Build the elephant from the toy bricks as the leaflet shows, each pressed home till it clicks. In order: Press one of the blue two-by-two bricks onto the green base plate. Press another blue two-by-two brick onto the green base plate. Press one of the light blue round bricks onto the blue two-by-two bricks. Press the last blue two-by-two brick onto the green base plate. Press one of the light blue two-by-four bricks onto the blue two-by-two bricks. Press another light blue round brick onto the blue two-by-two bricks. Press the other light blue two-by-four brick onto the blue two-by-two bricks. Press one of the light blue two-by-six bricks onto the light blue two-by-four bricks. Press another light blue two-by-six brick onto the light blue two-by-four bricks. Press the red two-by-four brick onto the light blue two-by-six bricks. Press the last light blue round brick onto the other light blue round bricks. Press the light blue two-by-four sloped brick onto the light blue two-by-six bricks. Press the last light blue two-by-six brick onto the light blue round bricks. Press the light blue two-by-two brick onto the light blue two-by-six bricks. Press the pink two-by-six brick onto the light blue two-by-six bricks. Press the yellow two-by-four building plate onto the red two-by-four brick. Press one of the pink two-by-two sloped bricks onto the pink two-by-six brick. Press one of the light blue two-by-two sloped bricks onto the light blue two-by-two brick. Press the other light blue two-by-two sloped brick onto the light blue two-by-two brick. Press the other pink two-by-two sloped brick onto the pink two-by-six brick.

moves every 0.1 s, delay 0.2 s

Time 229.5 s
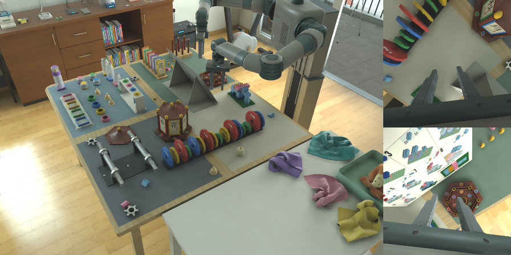C540 R515758740500600501521499598048e535690823 L535760641501600500401501513048e590687577

B493483510
B492480512
B490477515
B489473517
B488470519
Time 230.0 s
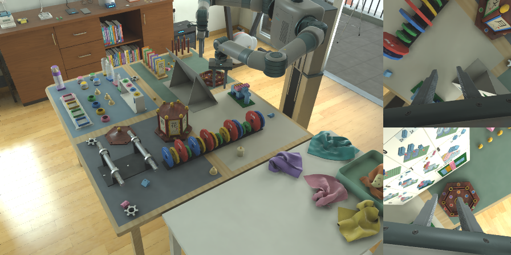C540 R515758744500600501517499599048e532690828 L539760646501600500400501509048e598687585

B487467520
B485464522
B484461524
B483458526
B482456528
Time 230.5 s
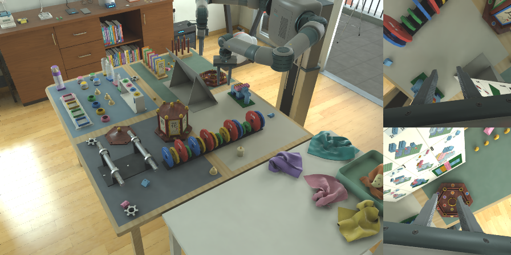C540 R515758751500600501510499599048e526690835 L546760655501600500400501502048e607687596

B481453530
B480450531
B479447532
B478445534
B478443536
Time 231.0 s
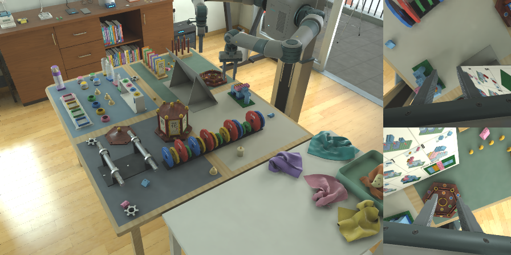C540 R514758762500600501500499600048e517690846 L555760669501600501400501492048e622687616

B477441537
B476439538
B475437539
B475435540
B474433541
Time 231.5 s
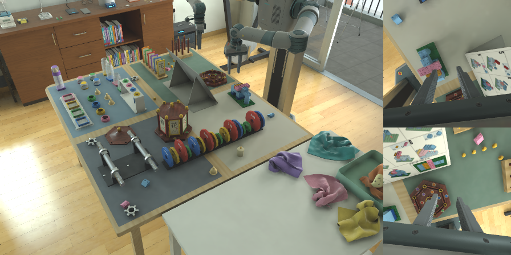C540 R511758775499600500486499599048e503690858 L564760689501600501402501478048e637687645

B473432542
B473431543
B473430544
B473429544
B472428545
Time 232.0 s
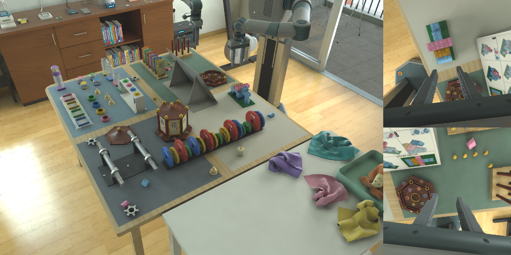C540 R505758789499600500471500596048e485690870 L571760712501600501407501463048e650687680

B472427545
B472427545
B472427545
B472427546
B472426546
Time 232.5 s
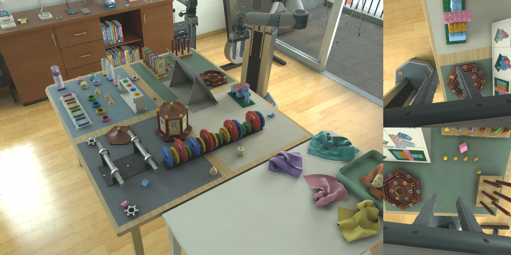C540 R497758803499600500456500590048e463690879 L575760738500600501414501449048e658688719

B472427545
B472427545
B472428545
B472428544
B473429543
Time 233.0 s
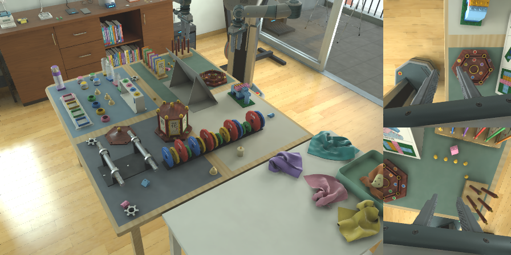C540 R486758816499600500441500581048e440690885 L574760765500600501424501435048e659688760

B473430543
B474432543
B474433542
B474435541
B475436540
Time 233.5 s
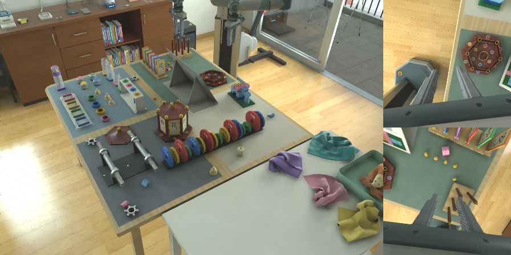C540 R474758826499600500429500570048e418690887 L569760790500600501435501424048e654688799

B476438538
B476440537
B477442536
B478444535
B479446533
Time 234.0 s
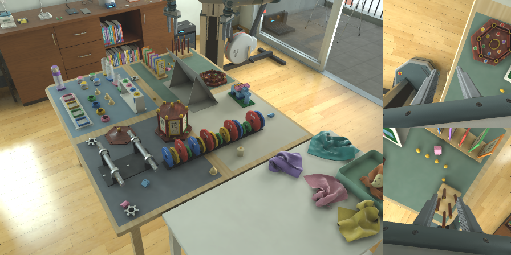C540 R462758833499600500420500560048e397690886 L561760811500600501447501415048e644688832

B479449532
B481451531
B482454529
B483457527
B483460525
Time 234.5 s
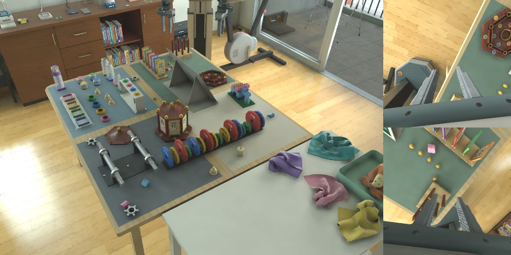C540 R451758839499600500413500549048e377690881 L551759829500600501459501409048e629687864

B484463523
B486466521
B487469519
B488472518
B490475516
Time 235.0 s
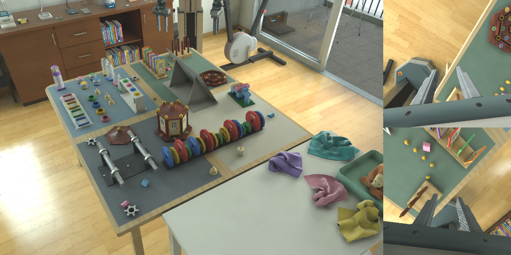C540 R443758841500600500409500541048e366690878 L544759840500600501466501406048e618687881

B492478514
B492482511
B493485509
B495489507
B497492505
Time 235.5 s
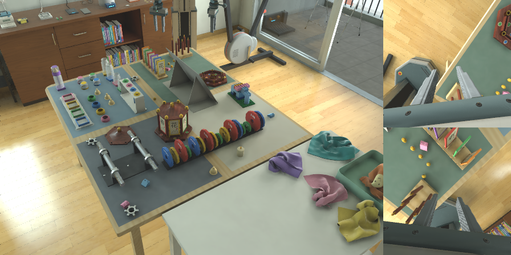C540 R438758842500600500407500537048e360690875 L539760846500600501471501404048e612688891

B498496503
B499498501
B501497501
B501494501
B502490502
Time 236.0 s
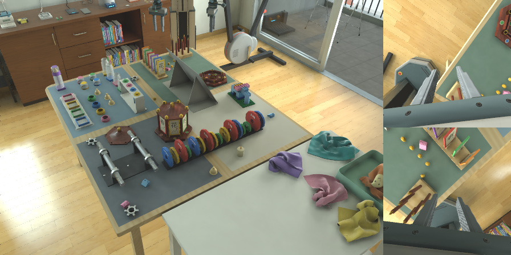C540 R437758842499600500407500536048e359690875 L538760847500600501472501404048e610687893

B502486502
B503481503
B503478504
B504474505
B505471505
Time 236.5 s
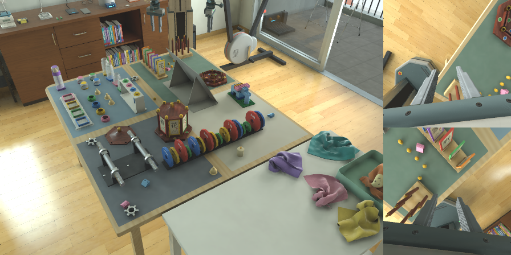C540 R432758840499600500406499535048e354690872 L533760846500600501473501404048e605687892

B505468506
B506465506
B506461507
B507457508
B507454508
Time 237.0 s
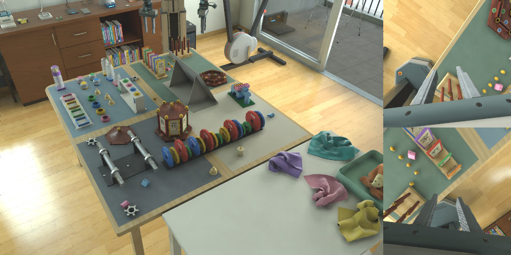C540 R419758834499600500406499533048e341690865 L520760842500600501475501403048e592687890

B508451508
B508448509
B509446510
B510443511
B510441511
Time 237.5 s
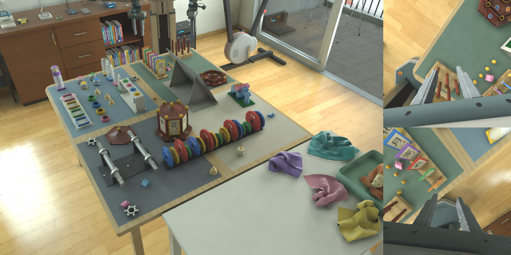C540 R397758823499600500405500530048e316690850 L497760834500600501478501402048e566687884

B510438511
B510436511
B511433512
B511432512
B512430513
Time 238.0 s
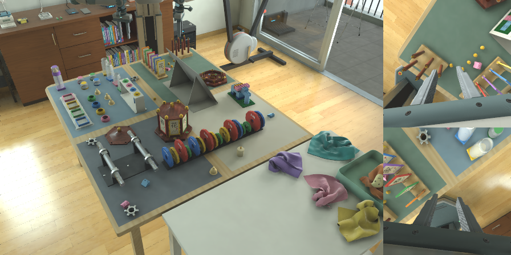C540 R372758809499600500403499526048e290690833 L472760825500600501482501402048e538687877

B512428513
B512427513
B512426513
B513425513
B513424514
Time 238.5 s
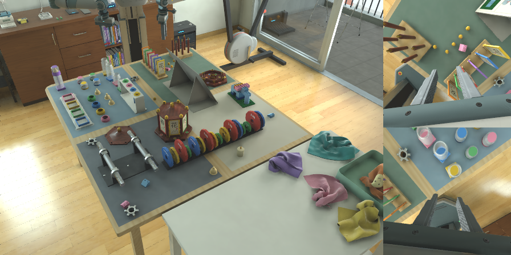C540 R346758793499600500402500522048e267690816 L446760814500600501486501401048e513687870

B513424514
B513423514
B513422514
B513422514
B513423514
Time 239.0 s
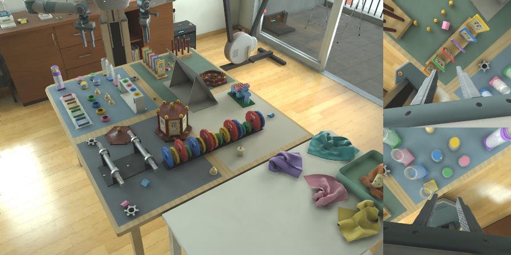C540 R315758772499600500401500516048e231690787 L412760797500600501492501400048e473687856

B512423513
B512424514
B513424514
B513425514
B512426513
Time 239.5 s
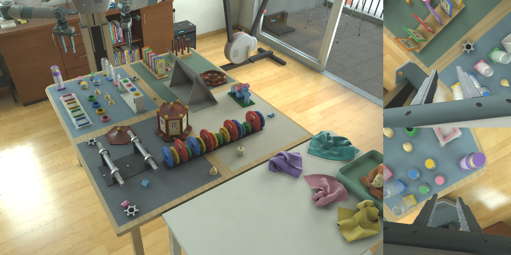C540 R289758753500600500401500511048e208690767 L386760783500600501497501400048e447687846

B512428513
B512429512
B512430512
B511432512
B511434512
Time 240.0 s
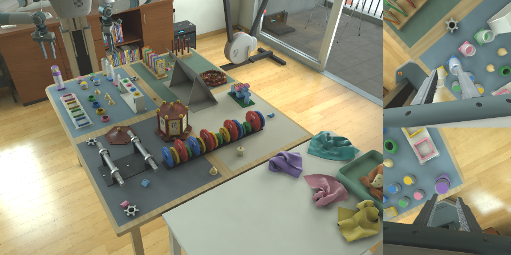C540 R261758729500600500400500506048e176690736 L356760764500600501502501400048e411687829

B510436512
B510438511
B510441511
B510443510
B509446510
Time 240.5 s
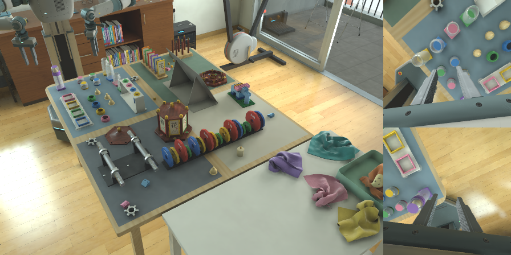C540 R241758711500600500400500502048e159690717 L335760750500600501506501400048e390687818

B508449509
B507452509
B507455508
B507458508
B507461507
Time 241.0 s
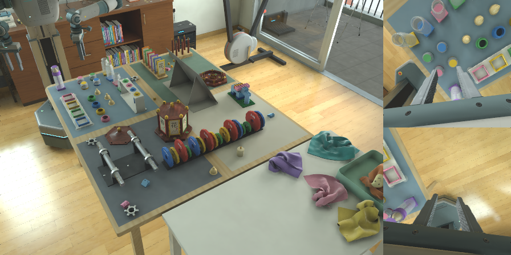C540 R223758693500600500400500499048e138690694 L315760735500600501509501400048e365687804

B506464506
B505468505
B504472505
B504475505
B503479504
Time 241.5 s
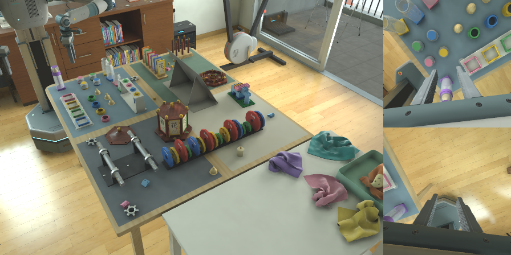C540 R212758681500600500400500496048e127690681 L303760726500600501512501401048e352687796

B503483503
B502487502
B502490502
B501494501
hold
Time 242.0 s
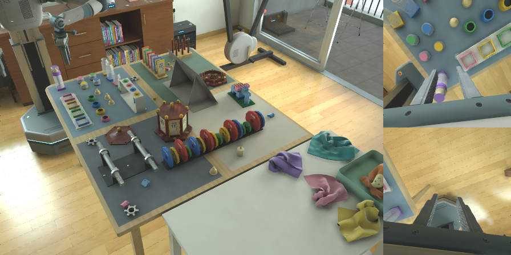C540 R208758676500600500400500495048e123690675 L298760721500600501513501401048e346687792

hold
hold
hold
hold
hold
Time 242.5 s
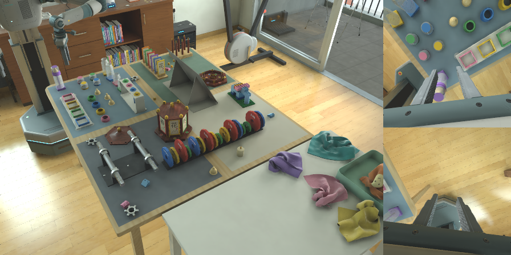C540 R207758676500600500400500495048e122690674 L298760721500600501513501401048e345687792

B500499501
B501495505
B503490510
B505485515
B506480519
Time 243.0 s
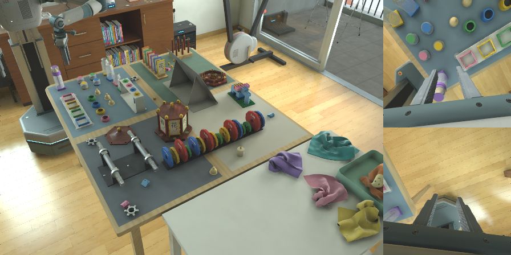C540 R208758675500600499400499494048e122690673 L298760722499600501514501401048e345687792

B507475524
B509470529
B511466534
B512462538
B513458543
